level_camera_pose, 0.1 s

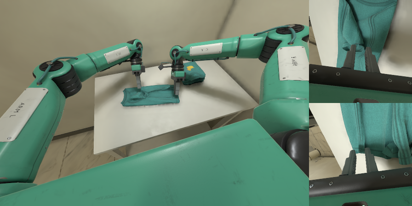R 128 489 412, 2 81 -59, -7 59 80, 20. L -91 480 454, 8 82 -57, -7 57 82, 20. Camera 531, 0 82 57, 100 0 0
R532622353502581441493559580020 L477620364508582443493557582020

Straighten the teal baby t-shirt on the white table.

R532620354499586450493550586020 L477617364510587452493549587020
